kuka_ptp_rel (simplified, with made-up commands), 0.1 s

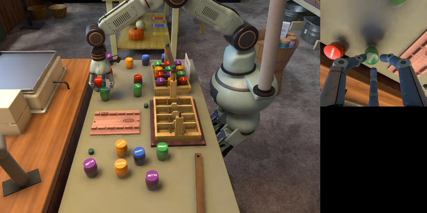R joints -11 45 68 -2 59 -82, 601 116 74, 1 0 -100, -7 100 0, 35, tips 0 -27 147, 22 13 147, -22 12 147. Torso joints 268. Base. Camera 388 1062 715, -4 -78 -63, -100 4 1

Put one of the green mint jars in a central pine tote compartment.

PTP_REL {A1 0.00, A2 0.47, A3 0.06, A4 -0.01, A5 -0.54, A6 0.02}
GRIP(65.5)
